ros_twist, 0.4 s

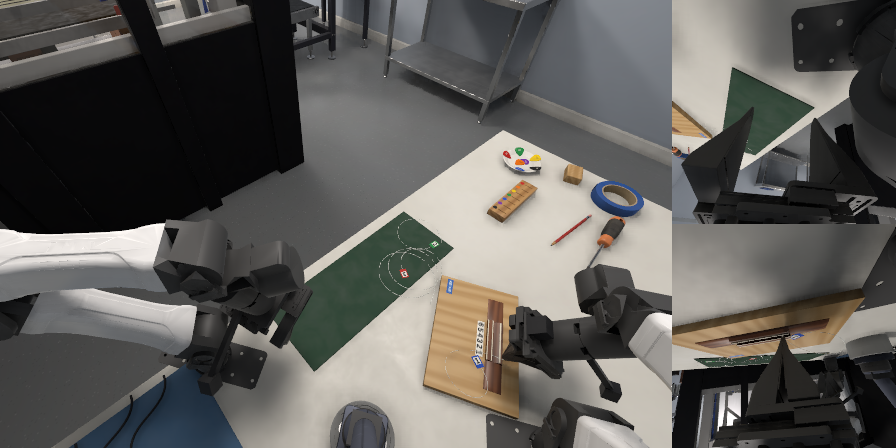R 185 -231 38, 6 61 -79, -100 9 0, 0. L 110 194 79, 32 -16 -93, 30 95 -6, 75. Camera -85 20 642, 63 16 -76, 25 -97 0

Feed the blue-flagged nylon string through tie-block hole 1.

right_twist: {linear: {x: -0.020, y: -0.030, z: 0.007}, angular: {x: -0.05, y: 0.00, z: 0.00}}
right_gripper: {position: 0.000}
left_twist: {linear: {x: 0.000, y: 0.000, z: 0.000}, angular: {x: 0.00, y: 0.00, z: 0.00}}
left_gripper: {position: 0.075}
